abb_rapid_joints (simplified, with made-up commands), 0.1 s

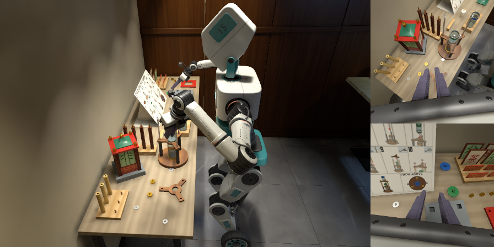R joints 111 104 -122 93 -100 37 7, 452 -653 128, 65 -16 -75, -24 -97 0, 36. L joints 119 88 -82 120 -63 94 -10, 364 316 367, 30 -36 -88, -77 -64 0, 15. Torso joints 340. Base. Camera 215 1249 1060, 7 -83 -56, -100 -6 -3
T_ROB_R: MoveAbsJ [110.7,103.9,-122.2,92.6,-100.2,36.8,7.0], v10, fine, tool0;
T_ROB_R: g_MoveTo 36.0;
T_ROB_L: MoveAbsJ [119.2,87.9,-81.6,119.8,-62.6,93.7,-10.3], v10, fine, tool0;
T_ROB_L: g_MoveTo 15.5;
Set_torso [340.2];
Set_base [0.0,0.0,0.0];

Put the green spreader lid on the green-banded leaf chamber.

T_ROB_R: MoveAbsJ [107.7,97.6,-128.3,83.3,-101.0,26.3,15.1], v400, fine, tool0;
T_ROB_L: MoveAbsJ [118.8,92.1,-80.5,118.6,-63.5,94.5,-11.4], v300, fine, tool0;
